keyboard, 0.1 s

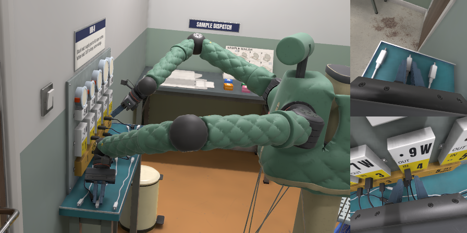R -234 654 1859, -70 71 5, 6 -1 100, 28. L -220 824 1350, 3 71 -71, -100 0 -4, 12. Base. Camera 1591, 3 33 94, 100 -8 0

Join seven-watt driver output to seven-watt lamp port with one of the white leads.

R> d1 r1 L> x12
